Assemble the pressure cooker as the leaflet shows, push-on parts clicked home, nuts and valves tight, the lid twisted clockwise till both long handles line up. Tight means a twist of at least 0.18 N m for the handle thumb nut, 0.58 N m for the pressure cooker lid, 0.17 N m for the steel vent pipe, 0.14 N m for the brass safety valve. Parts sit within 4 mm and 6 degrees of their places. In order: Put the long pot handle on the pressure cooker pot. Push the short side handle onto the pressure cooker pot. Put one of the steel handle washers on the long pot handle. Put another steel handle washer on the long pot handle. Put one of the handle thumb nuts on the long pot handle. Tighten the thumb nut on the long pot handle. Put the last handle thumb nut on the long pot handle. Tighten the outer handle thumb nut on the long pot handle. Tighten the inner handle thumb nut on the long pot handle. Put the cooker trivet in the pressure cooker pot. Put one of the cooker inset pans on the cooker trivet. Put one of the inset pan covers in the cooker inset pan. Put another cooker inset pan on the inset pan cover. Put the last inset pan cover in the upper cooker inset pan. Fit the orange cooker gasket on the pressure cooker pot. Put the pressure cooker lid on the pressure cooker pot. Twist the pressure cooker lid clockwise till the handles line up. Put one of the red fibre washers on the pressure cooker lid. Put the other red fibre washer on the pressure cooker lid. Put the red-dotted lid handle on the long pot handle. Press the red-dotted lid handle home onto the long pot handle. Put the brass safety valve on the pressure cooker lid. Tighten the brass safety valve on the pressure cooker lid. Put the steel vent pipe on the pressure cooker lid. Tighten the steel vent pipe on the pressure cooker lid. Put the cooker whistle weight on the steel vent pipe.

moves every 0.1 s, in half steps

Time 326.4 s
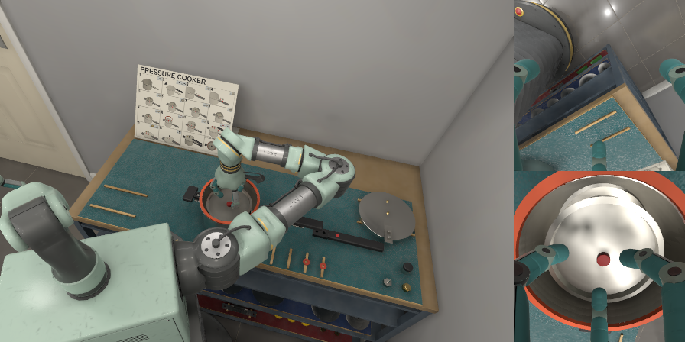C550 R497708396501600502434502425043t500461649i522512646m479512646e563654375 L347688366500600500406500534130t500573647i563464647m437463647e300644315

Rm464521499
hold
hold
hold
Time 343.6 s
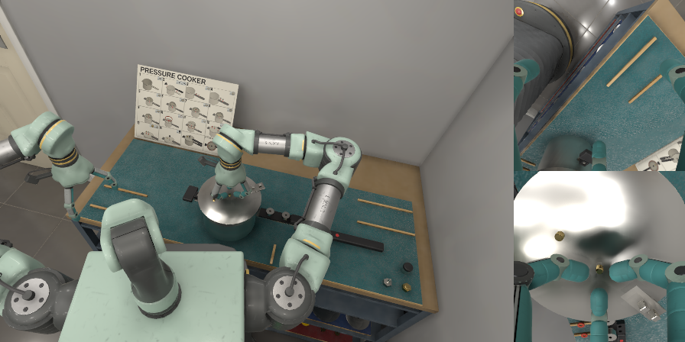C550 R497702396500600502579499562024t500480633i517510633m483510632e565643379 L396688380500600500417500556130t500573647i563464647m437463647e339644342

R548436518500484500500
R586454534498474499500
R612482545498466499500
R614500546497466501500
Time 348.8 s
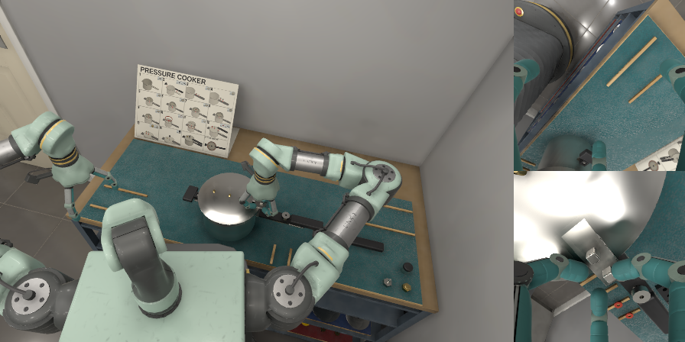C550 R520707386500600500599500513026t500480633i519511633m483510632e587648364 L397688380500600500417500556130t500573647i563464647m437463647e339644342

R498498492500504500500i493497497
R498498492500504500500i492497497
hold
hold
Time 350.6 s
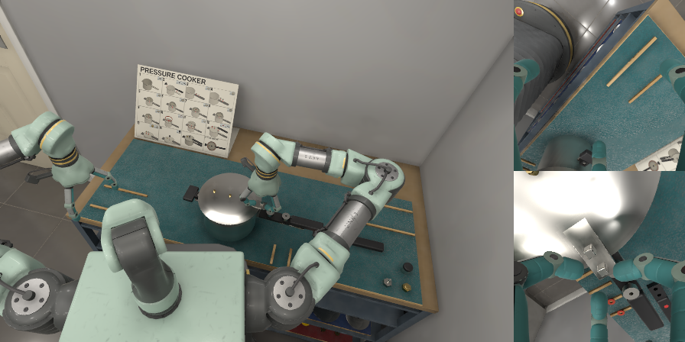C550 R521702386500600500598500520034t500475633i521512632m478512633e588644363 L397688380500600500417500556130t500573647i563464647m437463647e339644342

R563444446500448500500
R591478424501424498500
R610512410500410500500
R613530405500406500500
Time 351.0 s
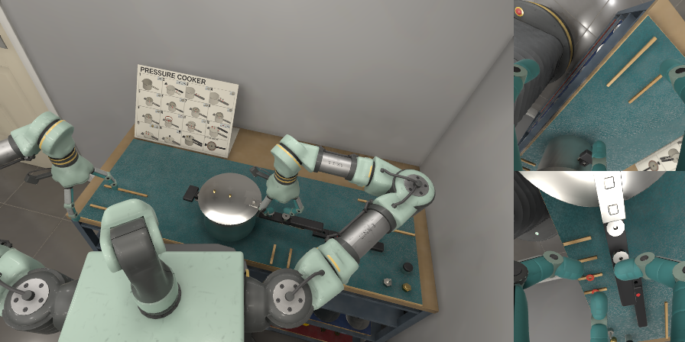C550 R535696375500600501582500557034t500475633i521512632m478512633e600640348 L396688380500600500417500556130t500573647i563464647m437463647e339644342

R613542405498406499500
R605550410499408497500
R588572424499422497500
R567596444498442499500
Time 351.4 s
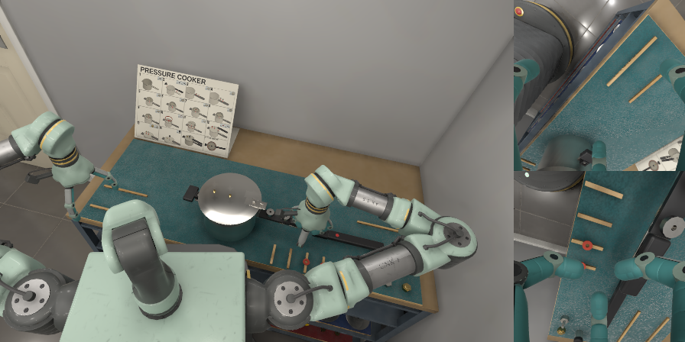C550 R554705359500600501540500592034t500475633i521512632m478512633e613647321 L397688380500600500417500556130t500573647i563464647m437463647e339644342

R539612468498466499500
R516610484
R502588494
R497560498
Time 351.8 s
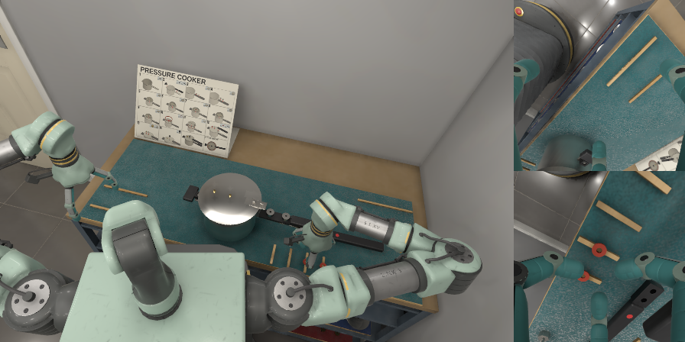C550 R559725355500600499525501597034t500475633i521512632m478512633e615653315 L397688380500600500417500556130t500573647i563464647m437463647e339644343

R498530499
R499510497502500501500
hold
hold
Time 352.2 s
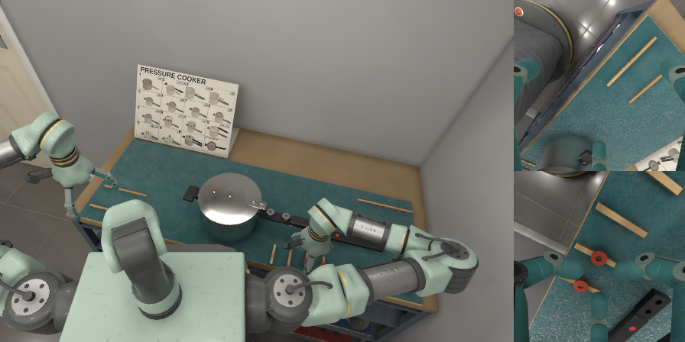C550 R559729355500600500525500597034t500475633i521512632m478512633e615654315 L397688380500600500417500556130t500573647i563464647m437463647e339644343

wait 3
R500496500
R499496502
hold
R498498499
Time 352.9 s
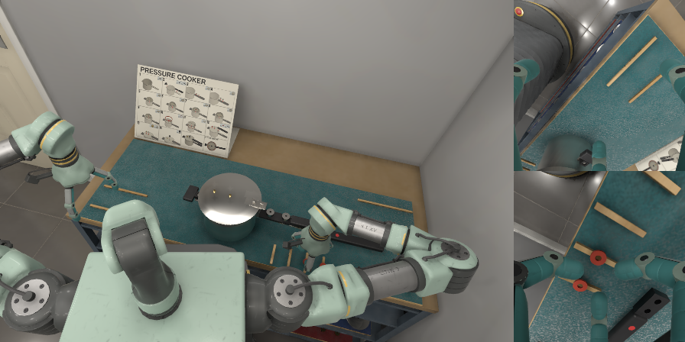C550 R559729355500600500525500597034t500475633i521512632m478512633e615654316 L397688380500600500417500556130t500573647i563464647m437463647e339644343

hold
hold
R502512497
R504526498
R505544496
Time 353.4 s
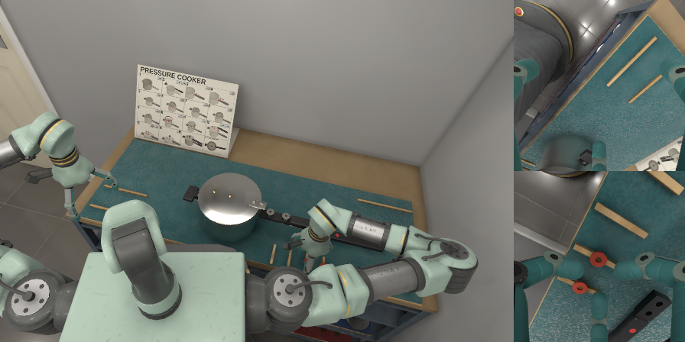C550 R559731355500600500525500597034t500475633i521512632m478512633e615655316 L397688380500600500417500556130t500573647i563464647m437463647e339644343

R504552498
R502548497
R501536498
R499518497
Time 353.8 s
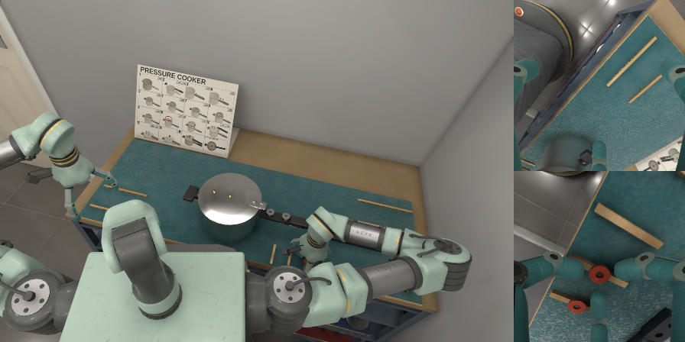C550 R560739355500600500525500597034t500475633i521512632m478512633e614657318 L397688380500600500417500556130t500573647i563464647m437463647e339644343

hold
hold
Rt500504500i497498500m504498500
Rt500505500i496498500
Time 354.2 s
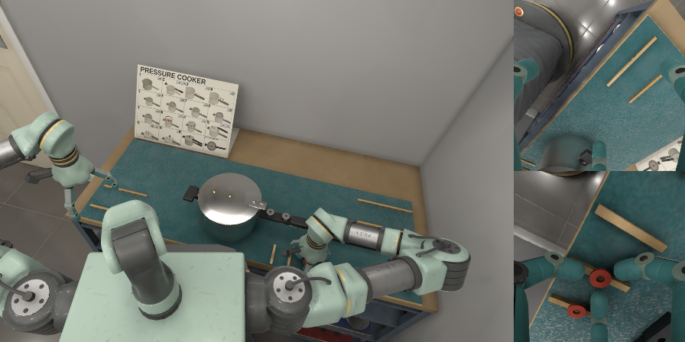C550 R560740355500600500525500597031t500477632i520512632m480511633e614657318 L397688380500600500417500556130t500573647i563464647m437463647e339644343

Rm504498500
Rt500503500i496498500m504498500
Rt500503501i496498501m504498500
Ri496498501m504498500
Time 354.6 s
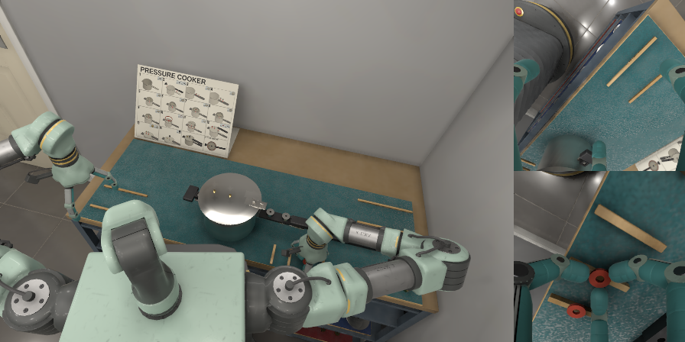C550 R559740355500600500525500597021t500481632i516509633m484509633e614657318 L397688380500600500417500556130t500573647i563464647m437463647e339644343

Rt500503501i496497500m504497500
Rt500504500i495497499m504497500
Rt500504500i499500499m501500500
Rt500503498i494497496m506498496
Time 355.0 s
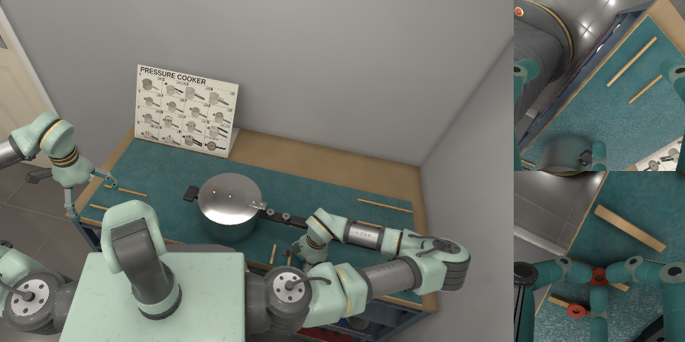C550 R559740355500600500525500597016t500484633i514508633m486508633e614657318 L397688380500600500417500556130t500573647i563464647m437463647e339644343

R501498498
R501490498m506497496
R499478497
R498456499
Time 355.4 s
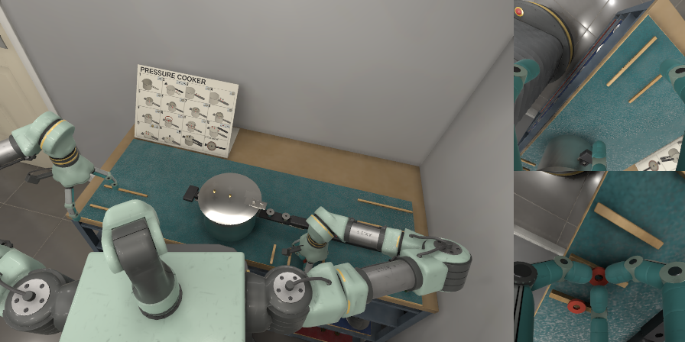C550 R560738355500600500525500597016t500483632i514507633m487507632e615657317 L397688380500600500417500556130t500573647i563464647m437463647e339644343

R499438497t500504498i493496496m507496496
R499416497t500504497i492496495m508496495
R499404497t500505497i491496495
R500396500t500506496i490495494m509495494
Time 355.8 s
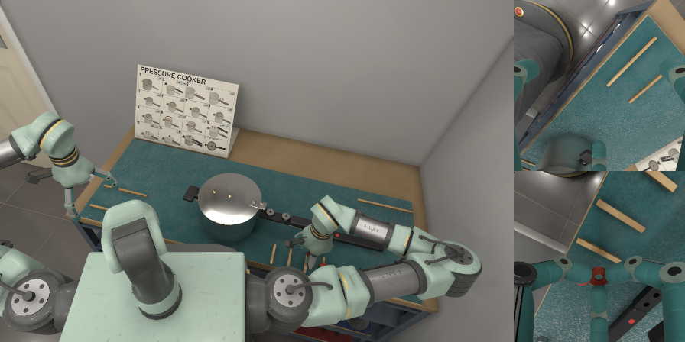C550 R560724355500600500525500597016t500483632i513507633m487507633e615654314 L397688380500600500417500556130t500573647i563464647m437463647e339644343

R498396503i490495493m510495493
R480398511t500507496i489494493m511494493
R458404522t500507495i489494492m512494492e482458565
R429420541t500508495i488494491
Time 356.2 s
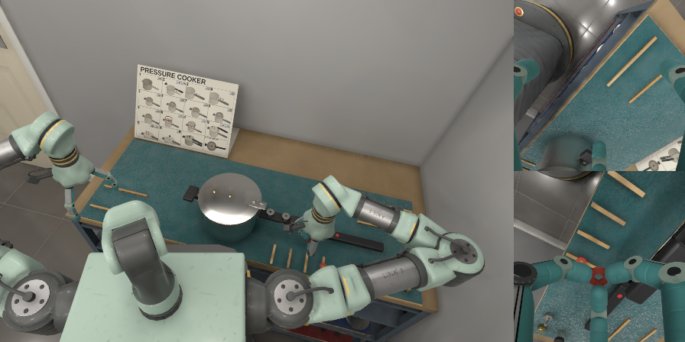C550 R555706358499600500525500597016t500483632i513507633m486507633e615650317 L397688380500600500417500556130t500573647i563464647m437463647e339644343

R406436557499502497500t500508494i487493490m513493490
R390452565
R385460569500502500500t500509493i486493489m514493489
R382468570
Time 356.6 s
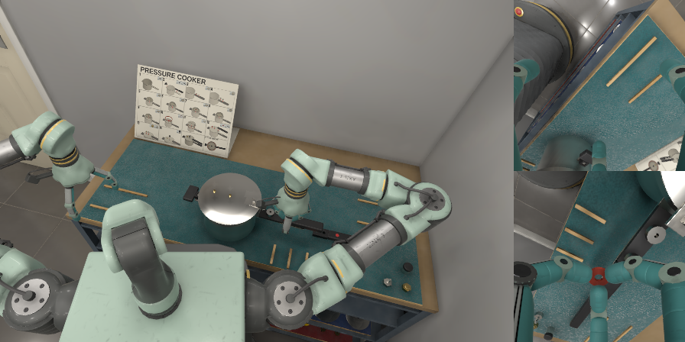C550 R537697370501600500526500596016t500483632i513507633m486507633e604640342 L397688380500600500417500556130t500573647i563464647m437463647e339644343

R382476570501502503500t500510493i485492488m515492488
R382486570502502501500t500511493i484491487m516491487
R382492570502504501500
R383496572t500512492i483491486m517491486
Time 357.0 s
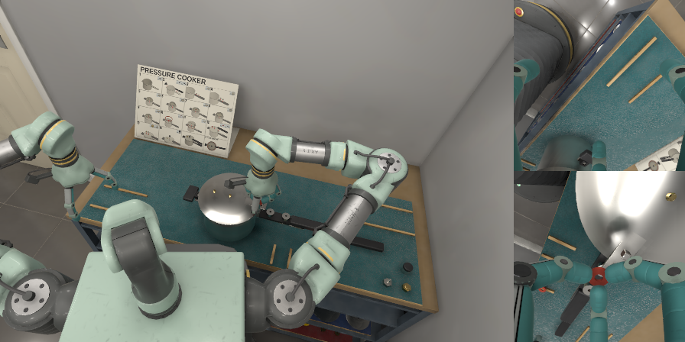C550 R515695383501600500528500596016t500483632i513507633m486507633e585636364 L397688380500600500417500556130t500573647i563464647m437463647e339644342

R385498569i482490485m518490486
R398504561t500513491m519490485
R416510549502502501500i481490484m519490484
R451520529i480489483m520489483
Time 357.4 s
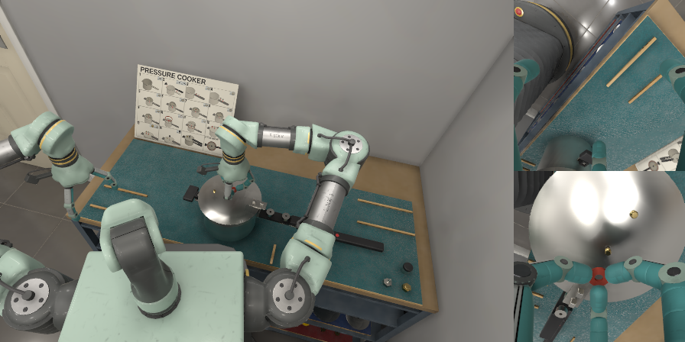C550 R497696394501600500529500596016t500483632i513507633m486507633e567635377 L396688380500600500417500556130t500573647i563464647m437463647e339644342

R479526513t500514490i480489482
R499520502m521489482
Rt500515489i479488481m522489481
hold
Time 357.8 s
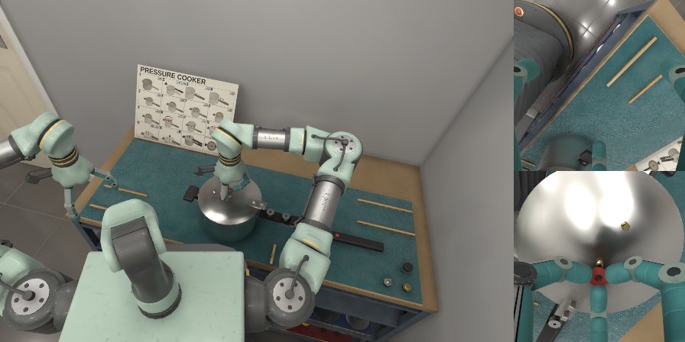C550 R496700395500600500530500596016t500483632i513507633m486507633e564638378 L397688380500600500417500556130t500573647i563464647m437463647e339644342

Rt500516489i478488480m523488480
Rt500516488i477487479m523488479
Rt500517488i477487478m524487478
hold
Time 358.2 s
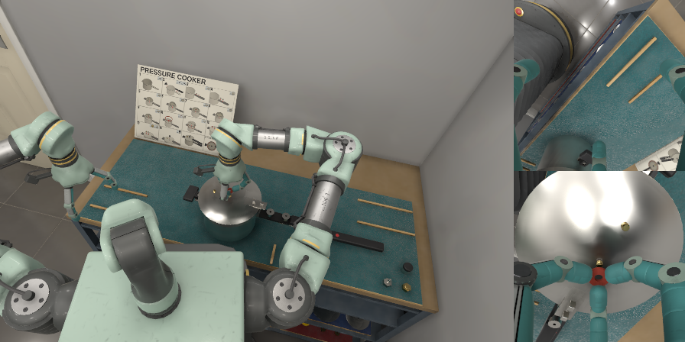C550 R496700395500600500529500596016t500483632i513507633m486507633e564638378 L396688380500600500417500556130t500573647i563464647m437463647e339644342

R505498496t500518487i476486477m525487477
Rt500518486i476486476m526487476
hold
Rt500519485i475485474m527486474
hold
Rt500520484i474485473m527486472
hold
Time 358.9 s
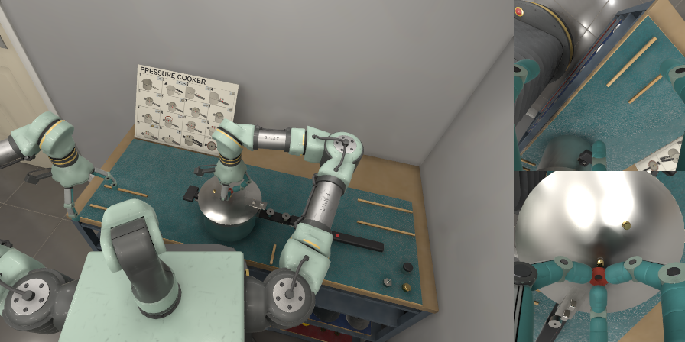C550 R496700395500600500529500596016t500484632i513508633m486507633e564638378 L396688380500600500417500556130t500573647i563464647m437463647e339644342

R501504498t500521483i473484471m528485471
R503514499
R502522501t500521482i472484470m529485469
R502524501
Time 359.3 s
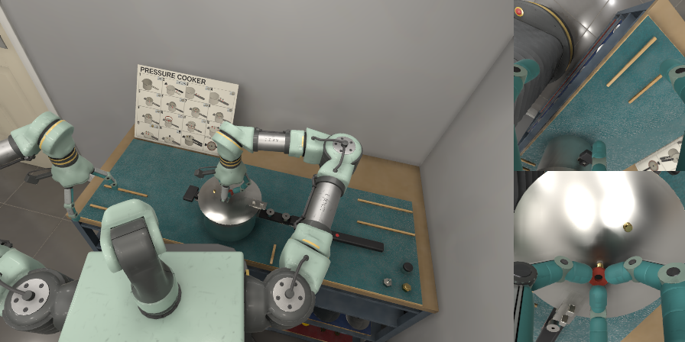C550 R496703395500600500529500596015t500483633i513507633m486507633e564639378 L396688380500600500417500556130t500573647i563464647m437463647e339644342

R500520500t500522481i472484468m530485467
R501518498
R502514497
R502512497
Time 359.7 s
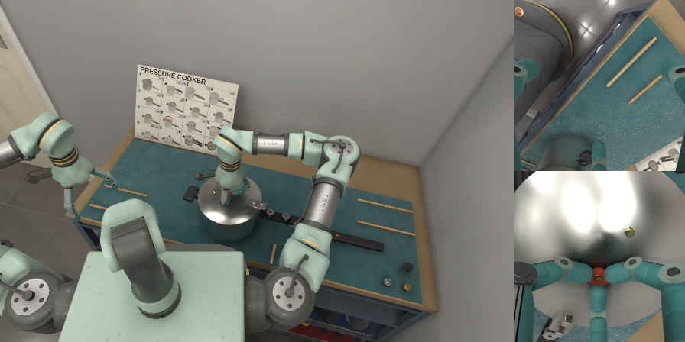C550 R496706396500600500529500596015t500484633i513508633m486507633e564642379 L396688380500600500417500556130t500573647i563464647m437463647e339644342

R502510497
hold
hold
hold
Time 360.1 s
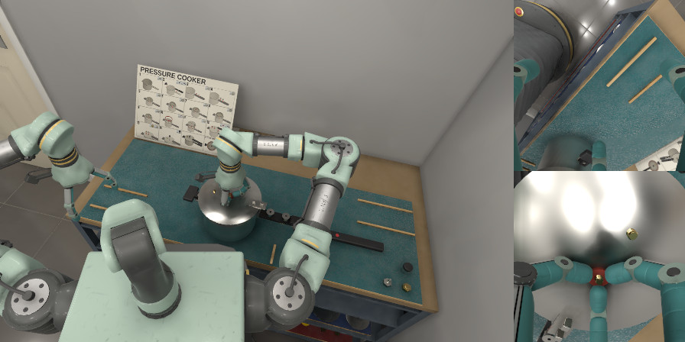C550 R496707395500600500529500596016t500484632i513508633m486507633e564643379 L396688380500600500417500556130t500573647i563464647m437463647e339644342

Rt500512491i483490486m519491486
Rt500499500i499500500m501500500
Rt500498500i501501500m499501500
Rt500497500i502502500m497501500
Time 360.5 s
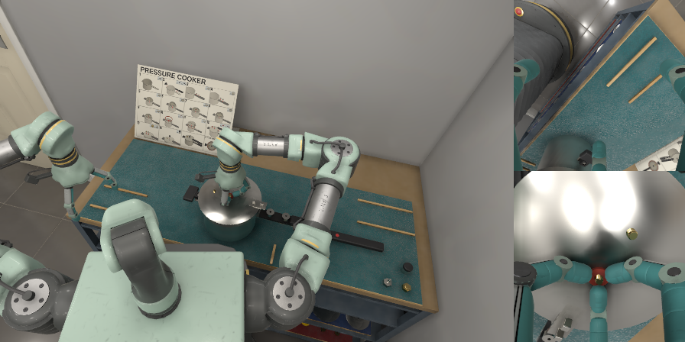C550 R496707395500600500529500596017t500483632i513508633m486507633e564643379 L396688380500600500417500556130t500573647i563464647m437463647e339644342

Rt500496500i504502500m496502500
Rt500493500i509505500m492505500
Rt500494500i510505500m492506500
Ri509505500
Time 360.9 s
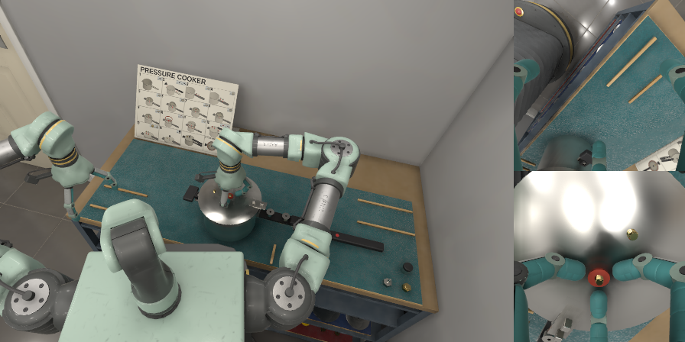C550 R496707395500600500529500596033t500476632i521512632m479512632e564643379 L396688380500600500417500556130t500573647i563464647m437463647e339644342

Ri503502500m498502500
Ri501500500
R503490499i499499500m501500500
R503474499
R509452494i499499500
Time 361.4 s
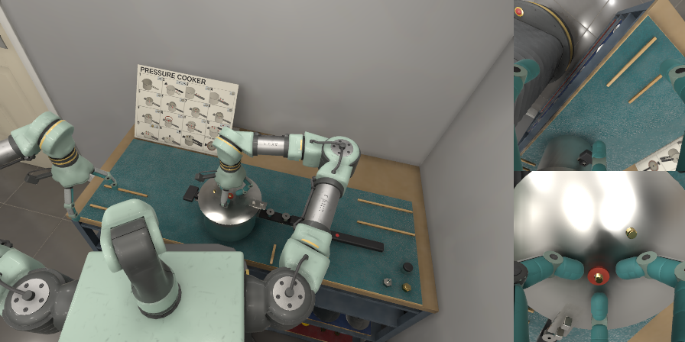C550 R497706396500600500529500596036t500475632i523513632m478513632e564642379 L396688380500600500417500556130t500573647i563464647m437463647e339644342

R521434487
R549438471500498500500
R586458452
R616482434
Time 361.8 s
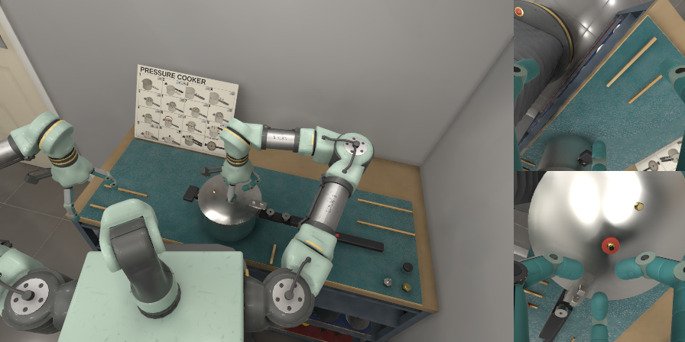C550 R503696392500600501528499596035t500475632i522512632m478513632e572635374 L396688380500600500417500556130t500573647i563464647m437463647e339644342

R630494427497498501500
R630496427
R627500427
R625504428
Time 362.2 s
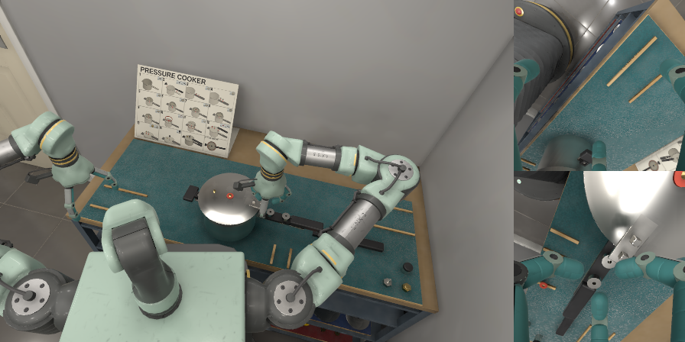C550 R526696379499600500528500596035t500475632i522512632m478513632e593636356 L397688380500600500417500556130t500573647i563464647m437463647e339644342

R625512428501498498500
R626518429
R626524429
R623530429498498499500
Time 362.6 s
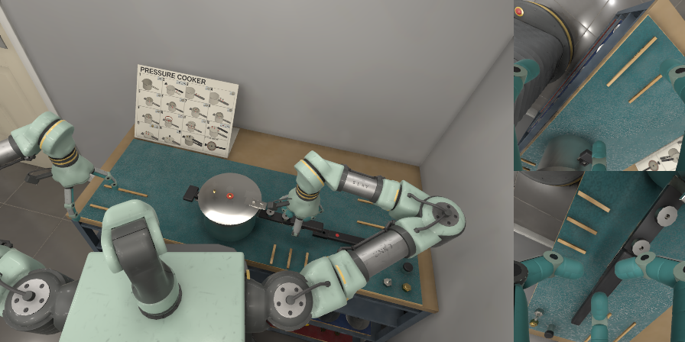C550 R549699366499600501527499596035t500475632i522512632m478513632e610642330 L397688380500600500417500556130t500573647i563464647m437463647e339644342

R621534430
R609554436498498499500
R589580447
R561604464
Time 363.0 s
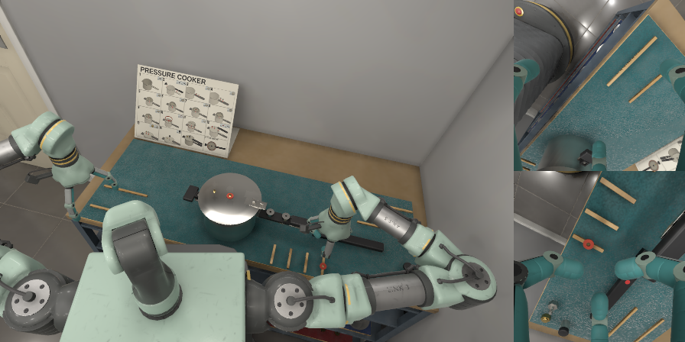C550 R568708354499600500525500597035t500475632i522512632m478513632e617653303 L397688380500600500417500556130t500573647i563464647m437463647e339644342

R531610480
R510594492
R499570497
R498540499
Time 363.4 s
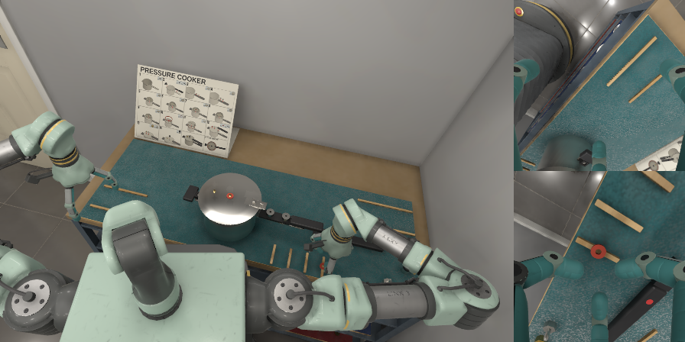C550 R573726352500600499525501597035t500475632i522512632m478513632e617655299 L397688380500600500417500556130t500573647i563464647m437463647e339644343

hold
hold
R499498497
hold
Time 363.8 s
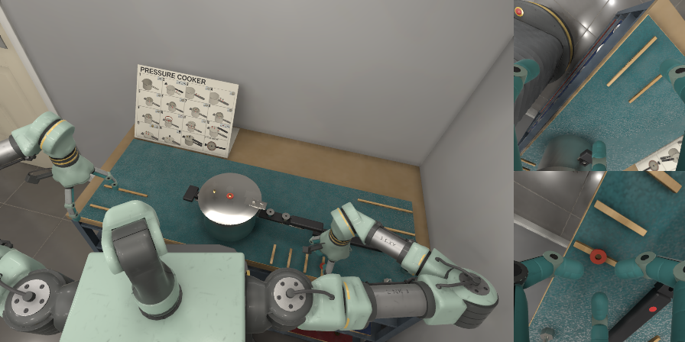C550 R573729352500600500525500597035t500475632i522512632m478513632e617655299 L397688380500600500417500556130t500573647i563464647m437463647e339644343

hold
hold
R498498499
R497498501
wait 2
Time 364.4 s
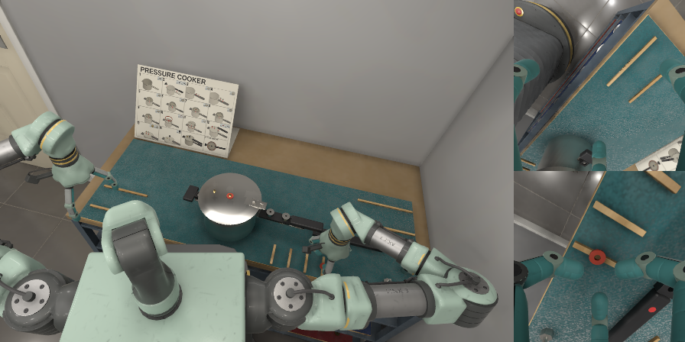C550 R572729352500600500525500597035t500475632i522512632m478513632e617655300 L397688380500600500417500556130t500573647i563464647m437463647e339644343

hold
R501510496
R502524494
R502542494
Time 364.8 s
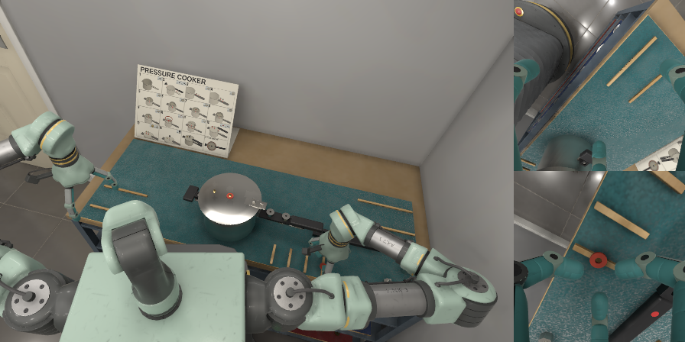C550 R572732352500600500525500597035t500475632i522512632m478513632e617656300 L397688380500600500417500556130t500573647i563464647m437463647e339644343

R502550497
R501546498
R499534497
hold
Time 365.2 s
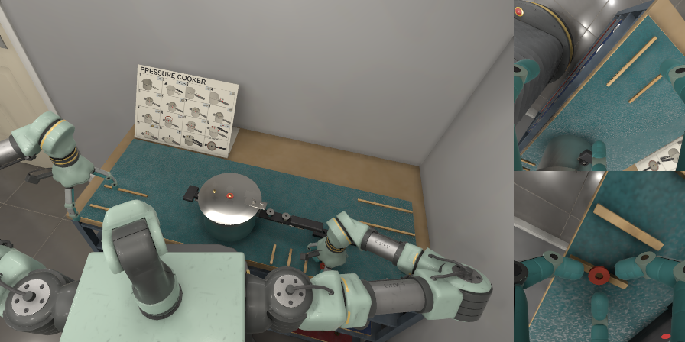C550 R573740351500600500525500597035t500475632i522512632m478513632e617656302 L397688380500600500417500556130t500573647i563464647m437463647e339644343

R499504497
hold
hold
Rt500504500i496498500m504497500
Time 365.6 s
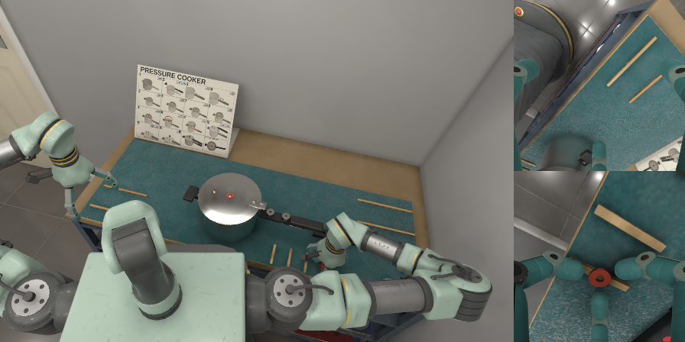C550 R573740351500600500525500597035t500475632i522512632m478513632e617656302 L397688380500600500417500556130t500573647i563464647m437463647e339644343

hold
Rt500504500i496498500
Rt500503500i496498500m504498500
Rt500503500i496498500m504498500
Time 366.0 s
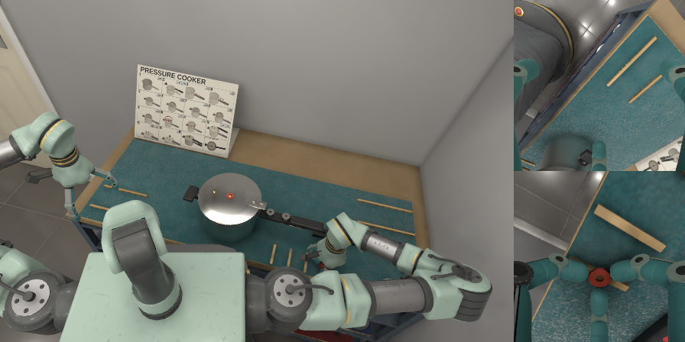C550 R573740351500600500525500597024t500480632i517510632m483510632e617656302 L397688380500600500417500556130t500573647i563464647m437463647e339644343

Rt500503500i496498500m504498500
Rt500503500i496498500m504498500
Rt500504500i496498500m504498500
Rt500504500i496498500m504498500
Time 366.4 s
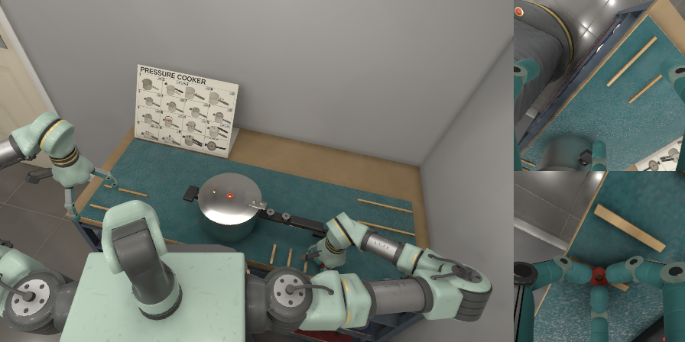C550 R573740351500600500525500597016t500484633i514508633m487508633e617656302 L397688380500600500417500556130t500573647i563464647m437463647e339644343

Rt500504500i500501500m499500500
Rt500502498i495497496m505497496
hold
R500494500t500503498i493495496m508496496
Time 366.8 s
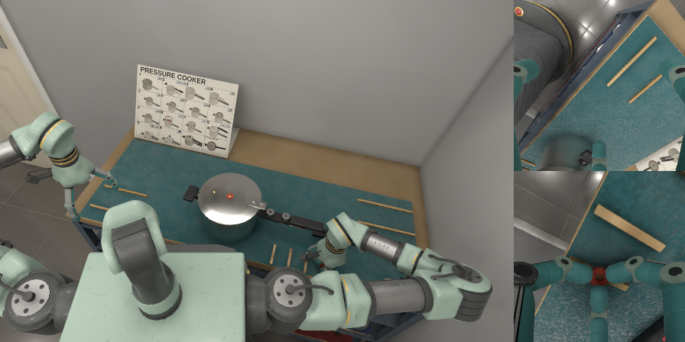C550 R573740351500600500525500597016t500484632i514508633m486507633e617656302 L397688380500600500417500556130t500573647i563464647m437463647e339644343

R499484497t500505498m508496496
R498466499t500505497i492496495m509496495
R499444497t500506496i491495494
R500416500i490495494m510495494
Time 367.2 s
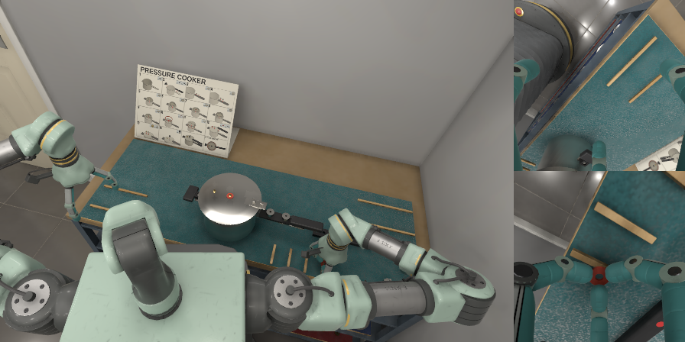C550 R573733351500600500525500597016t500484633i514507633m487507633e617656301 L397688380500600500417500556130t500573647i563464647m437463647e339644343

R499390497t500507496i489495493m510495493
R492372502t500507495i488494492m511494492
R478366507
R453380523t500508494i487493490m513493491
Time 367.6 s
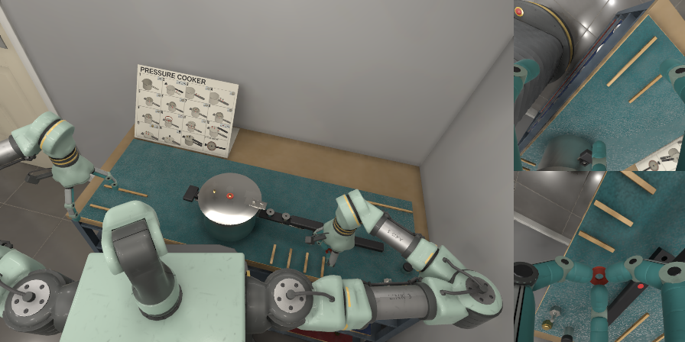C550 R571711352500600501526500597015t500484633i514507633m487507633e617654298 L397688380500600500417500556130t500573647i563464647m437463647e339644343

R421406541e486458619 Le502502501
R395434554t500510494i485493489m514493490e472446655
R381452561e455436668
R375464562500502500500t500511493i484492488m515492489
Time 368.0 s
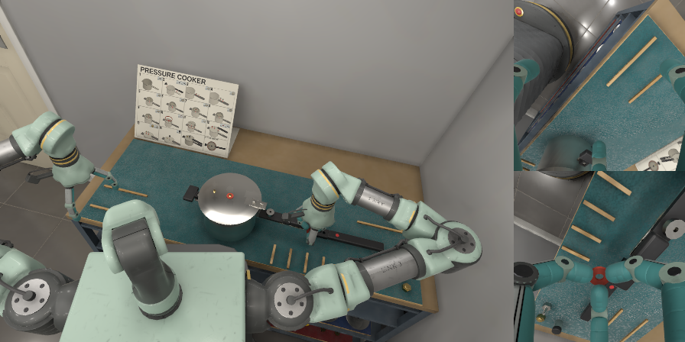C550 R553700362500600500525500597015t500484633i514508633m487508633e613646322 L397688380500600500417500556130t500573647i563464647m437463647e339644343

R373468561i483491487m516491488
R373474561
R372480563499502502500t500512492i482491486m517491486
R372486563
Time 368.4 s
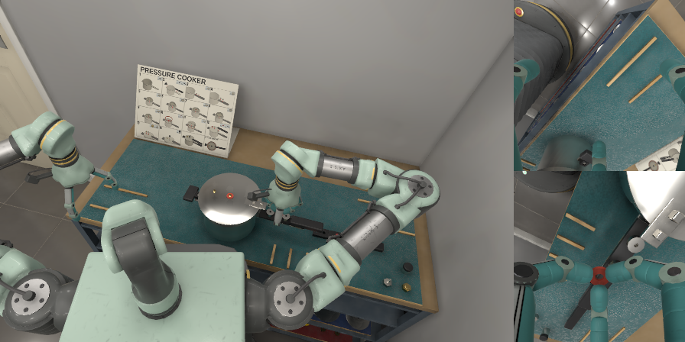C550 R530696374501600499527500596015t500484633i514508633m487508633e599638349 L397688380500600500417500556130t500573647i563464647m437463647e339644343

R371492565t500513491i481490485m519490485
R372496563502502501500i480490483m519490484
R372498563
R375498562t500514490i479489482m520489483
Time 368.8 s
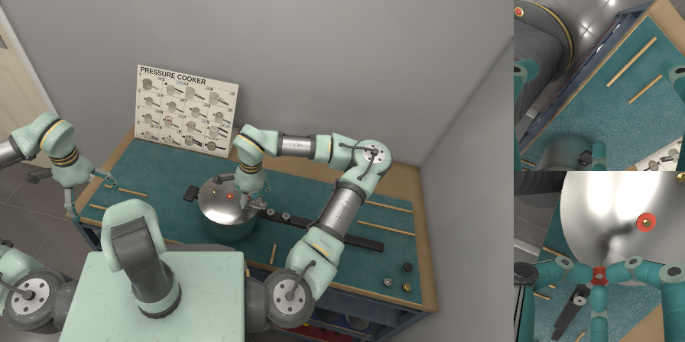C550 R507695386501600499528501596015t500484633i514508633m487508633e578635370 L397688380500600500417500556130t500573647i563464647m437463647e339644343

R375498562502502501500t500515489m521489482
R382500560i478488481
R393502553502502501500i478488480m522488480
R425510539t500516488i477488479m523488480
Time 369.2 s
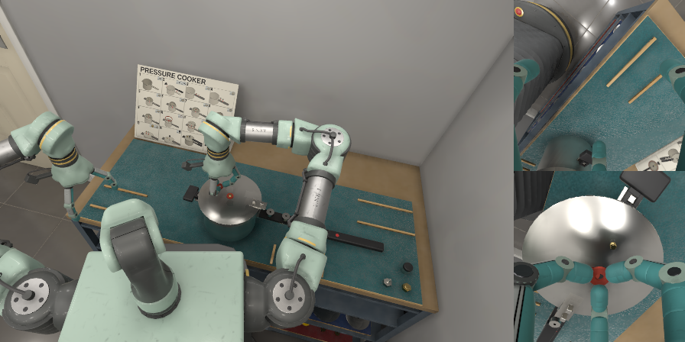C550 R486696397501600499529501596015t500484633i514508633m487508633e556635381 L396688380500600500417500556130t500573647i563464647m437463647e339644343

R460522519
R489524505t500517487i476487478m524487478
R503516499
Rt500518486i475487476m525487477
